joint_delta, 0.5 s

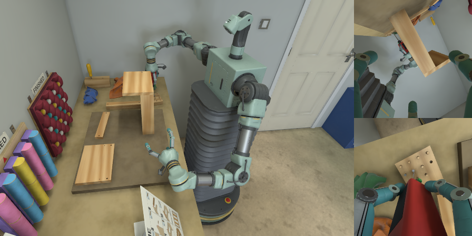R joints 76 87 -81 117 -126 108 141, 333 -469 163, -7 -1 -100, 82 57 -6, 38, tips 0 -23 146, 26 15 146, -25 13 146. L joints 16 30 -6 92 -92 98 -16, 446 144 171, 4 -100 -3, 100 4 1, 128, tips 0 72 146, 62 -36 147, -62 -37 147. Torso joints 427. Base. Camera 653 827 900, -30 -72 -63, -94 33 6

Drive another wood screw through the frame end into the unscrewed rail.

R498500499498501498499485t500537476i455474464m543476465 L500500500500500500500501i501499500m500500500 B500500500
